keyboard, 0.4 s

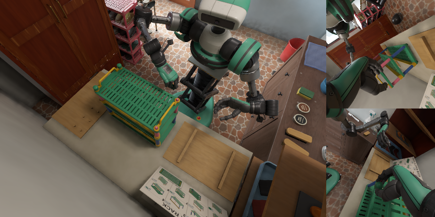R 44 687 499, 0 100 0, 74 0 -67, 16, tips 15 31 124, 24 62 126, 6 62 125, -10 43 56, -22 42 51. L 281 706 331, -87 22 -43, 37 -27 -89, 34, tips 15 -22 124, 21 -71 125, 4 -71 125, -13 -72 121, -27 -74 109. Base. Camera 1820, 1 89 46, 100 -1 0

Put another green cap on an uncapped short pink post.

R> d28 r39 s82 q8 x15 thumb -1 -1 0 index 0 -1 -1 middle 0 1 1 L> x1
